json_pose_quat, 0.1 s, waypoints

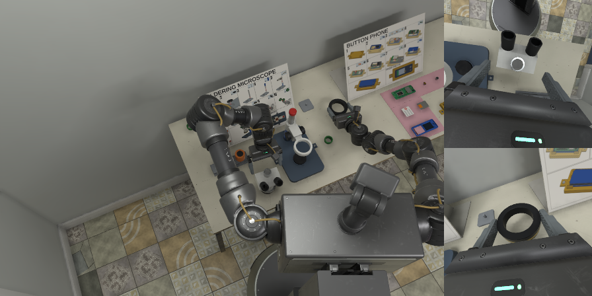R 747 -165 64, 89 24 -39, 26 -97 -1, 85. L 406 191 181, -33 -10 -94, -31 95 0, 110. Base. Camera -236 277 1704, 43 6 -90, 1 -100 -6
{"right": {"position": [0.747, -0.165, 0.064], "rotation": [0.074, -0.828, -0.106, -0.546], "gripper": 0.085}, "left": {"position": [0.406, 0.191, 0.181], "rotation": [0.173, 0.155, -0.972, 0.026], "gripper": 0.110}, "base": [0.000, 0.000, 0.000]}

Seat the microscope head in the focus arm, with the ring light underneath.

{"right": {"rotation": [0.073, -0.830, -0.110, -0.541], "gripper": 0.075}, "left": {"position": [0.393, 0.185, 0.139]}, "base": [0.000, 0.000, 0.001]}
